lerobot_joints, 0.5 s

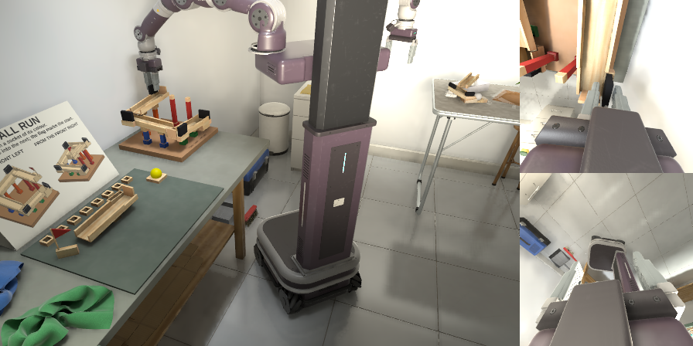R joints 83 11 21 133 -1 15 -14, 89 -434 306, 0 0 -100, -93 -36 0, 94. L joints 41 69 11 49 0 51 94, 470 547 194, 1 0 -100, 71 71 1, 26. Torso joints 807. Base. Camera -1123 712 690, 79 -33 -52, -39 -92 0
{"right_j1.pos": 83.4, "right_j2.pos": 11.3, "right_j3.pos": 20.8, "right_j4.pos": 133.1, "right_j5.pos": -0.7, "right_j6.pos": 14.9, "right_j7.pos": -13.6, "right_grip.pos": 100, "left_j1.pos": 41.2, "left_j2.pos": 68.7, "left_j3.pos": 11.4, "left_j4.pos": 48.9, "left_j5.pos": 0.3, "left_j6.pos": 50.7, "left_j7.pos": 93.6, "left_grip.pos": 28, "t1.pos": 807.3, "forward.pos": 0.0, "left.pos": 0.0, "turn_left.pos": 0.0}

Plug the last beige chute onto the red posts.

{"right_j1.pos": 83.4, "right_j2.pos": 11.2, "right_j3.pos": 20.8, "right_j4.pos": 133.2, "right_j5.pos": -0.8, "right_j6.pos": 14.9, "right_j7.pos": -13.5, "right_grip.pos": 100, "left_j1.pos": 40.9, "left_j2.pos": 62.3, "left_j3.pos": 11.2, "left_j4.pos": 52.5, "left_j5.pos": -0.6, "left_j6.pos": 53.7, "left_j7.pos": 94.4, "left_grip.pos": 28, "t1.pos": 807.2, "forward.pos": 0.1, "left.pos": 0.0, "turn_left.pos": 0.0}
